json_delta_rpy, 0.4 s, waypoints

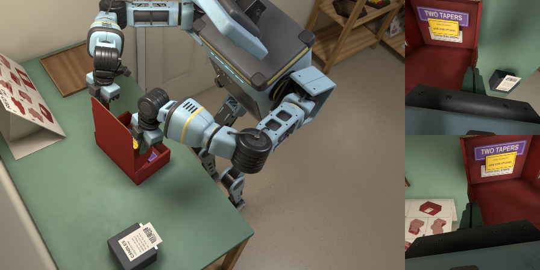R 562 -176 1019, 22 4 -97, -20 98 0, 2. L 542 44 1020, 21 1 -98, 3 100 1, 2. Base. Camera 934 648 2128, -43 -39 -81, -77 62 11

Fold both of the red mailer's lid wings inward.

{"right": {"position": {"x": -25.2, "y": 7.0, "z": -13.0}, "rotation": {"roll": 3.1, "pitch": -11.3, "yaw": -10.9}, "grip": 0.01}, "left": {"position": {"x": -23.5, "y": -12.0, "z": -11.2}, "rotation": {"roll": -1.2, "pitch": -12.0, "yaw": 10.4}, "grip": 0.00}}
